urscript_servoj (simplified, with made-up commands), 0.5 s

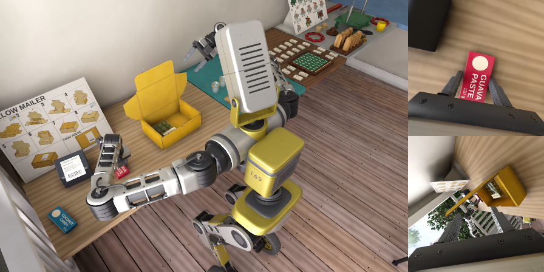R joints 79 44 -52 69 122 -86 56, 544 -176 1045, 6 85 -53, -43 -46 -78, 66. L joints 81 70 -92 107 75 -69 37, 460 338 800, 25 -1 -97, -5 -100 0, 60. Torso joints 315. Base. Camera -350 577 1773, 51 -47 -72, -69 -73 -1
right: servoj([1.3875, 0.7603, -0.9069, 1.1985, 2.1293, -1.5050, 0.9831])
right: rq_move(101)
left: servoj([1.4192, 1.2263, -1.6121, 1.8614, 1.3138, -1.1985, 0.6392])
left: rq_move(117)
set_torso([0.315])
set_base([0.000, 0.000, 0.0000])

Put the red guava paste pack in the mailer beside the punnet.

left: servoj([1.4142, 1.2252, -1.6132, 1.8589, 1.3108, -1.1935, 0.6396])
left: rq_move(135)
set_base([0.000, 0.000, 0.0005])
